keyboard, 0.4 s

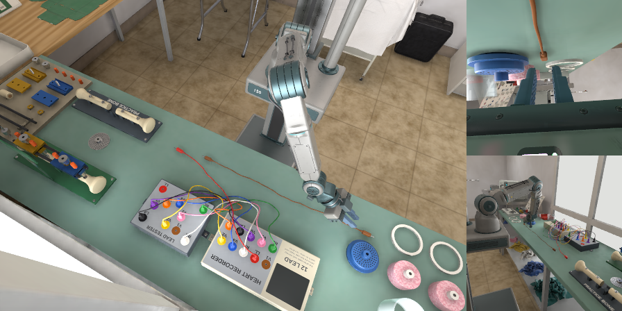R 469 908 281, 74 54 -40, 49 -1 87, 21. Base. Camera 958, 4 86 51, 100 -5 0

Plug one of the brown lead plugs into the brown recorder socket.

> d1 f3
